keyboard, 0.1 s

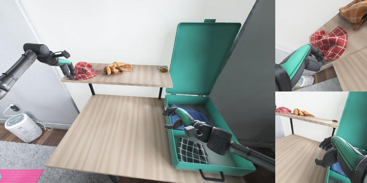R 140 434 316, -54 78 31, 3 -35 93, 45, tips 15 17 124, 21 76 125, 4 77 125, -13 77 122, -28 79 109. L -406 330 557, 0 100 1, 0 1 -100, 1, tips 18 -44 121, 21 -60 125, 5 -59 124, -13 -54 122, -27 -57 110. Base. Head 6 37. Camera 676, 0 63 78, 100 0 0

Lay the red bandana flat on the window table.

L> r3 x1
